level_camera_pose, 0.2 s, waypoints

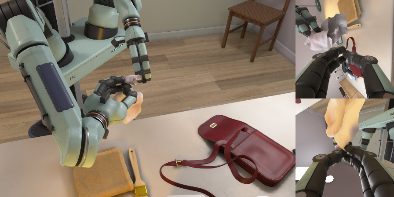R -58 508 656, 27 14 95, -96 -5 28, 0, tips 0 -8 177, 15 7 179, -15 6 178. L 5 550 769, 23 58 -78, 5 79 61, 0, tips 0 7 176, 15 -6 178, -15 -6 178. Camera 790, 2 64 76, 100 -4 0
R486627414527514595404495528000t500500500i500500500m500500500 L501637442523558422505579561000t500500500i500500500m500500500

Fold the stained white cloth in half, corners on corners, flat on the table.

Rt500524487i500482491m500483492 L501638442t500499499i500500499m500500499
